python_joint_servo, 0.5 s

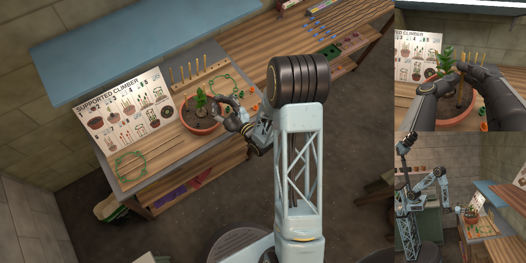R joints 22 48 -3 131 -36 -80 91, 731 -137 1065, 96 19 -19, 20 -98 2, 5, tips 0 -11 175, 30 0 174, 0 17 180, -30 94 176. Torso joints 637. Base. Camera 209 182 2051, 40 -16 -90, -44 -90 -3
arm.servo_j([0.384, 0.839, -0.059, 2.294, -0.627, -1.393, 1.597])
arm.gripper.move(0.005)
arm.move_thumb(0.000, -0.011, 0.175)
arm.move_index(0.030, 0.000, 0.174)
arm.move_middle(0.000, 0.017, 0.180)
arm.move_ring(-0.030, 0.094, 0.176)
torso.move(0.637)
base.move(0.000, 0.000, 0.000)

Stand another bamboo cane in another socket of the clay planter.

arm.servo_j([0.414, 0.819, -0.078, 2.333, -0.680, -1.413, 1.596])
arm.gripper.move(0.012)
arm.move_thumb(0.000, -0.015, 0.175)
arm.move_index(0.030, 0.005, 0.174)
arm.move_middle(0.000, 0.022, 0.179)
arm.move_ring(-0.030, 0.095, 0.176)
